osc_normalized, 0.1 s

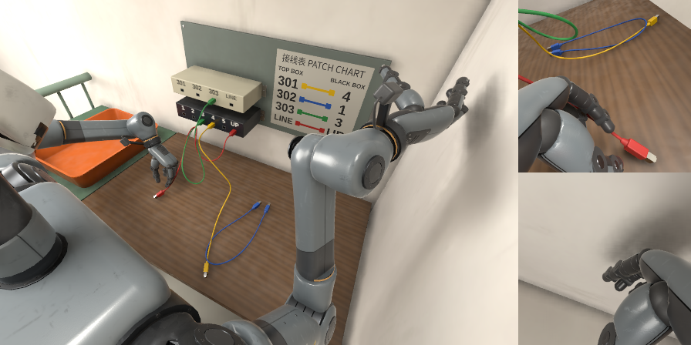R 565 -266 581, 89 37 26, 40 -91 -12, 96, tips 17 -13 122, 29 106 123, 6 107 125, -18 107 121. L 424 376 61, -30 -3 -95, -30 95 6, 14, tips 17 -25 124, 25 -68 125, 6 -44 75, -13 -40 66. Base. Camera 81 -277 733, 61 40 -68, 58 -81 5

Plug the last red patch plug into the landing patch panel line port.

[0.000, 0.000, 0.000, 0.000, 0.000, 0.000, -1.00, 0.000, 0.000, 0.000, 0.000, 0.000, 0.000, 0.000, 0.000, 0.000, 0.000, 0.000, 0.000, -0.029, -0.006, -0.024, 0.000, -0.046, -0.072, 0.70, 0.000, 0.000, 0.000, 0.000, 0.000, 0.000, 0.000, 0.000, 0.000, 0.000, 0.000, 0.000, 0.000, 0.000, 0.000]
